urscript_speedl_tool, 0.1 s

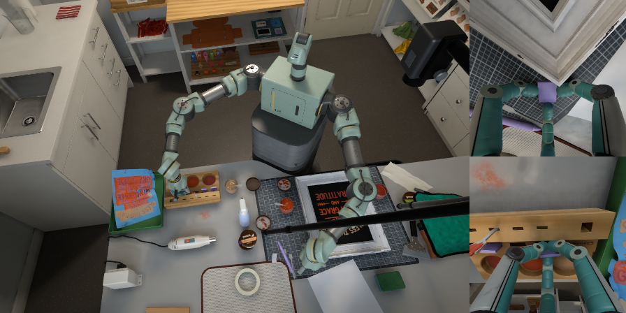R -334 1225 582, 2 100 0, -90 2 44, 3, tips 0 -7 146, 7 3 146, -11 6 147. L 229 1277 253, 0 100 0, 96 0 -29, 29, tips 0 23 133, 20 -12 133, -18 -10 133. Base. Camera 1280, -6 84 53, 100 7 0

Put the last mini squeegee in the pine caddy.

speedl(in_tool([0.000, 0.000, 0.000, 0.00, 0.00, 0.00]), a=5) # right
rq_move(255) # right
set_thumb([0.000, 0.000, 0.000]) # right
set_index([0.000, 0.000, 0.000]) # right
set_middle([0.000, 0.000, 0.000]) # right
speedl(in_tool([0.000, 0.000, 0.000, 0.00, 0.00, 0.00]), a=5) # left
rq_move(229) # left
set_thumb([0.000, -0.021, -0.007]) # left
set_index([-0.031, 0.021, -0.006]) # left
set_middle([-0.015, -0.005, -0.006]) # left
set_base([0.000, 0.000, 0.00])
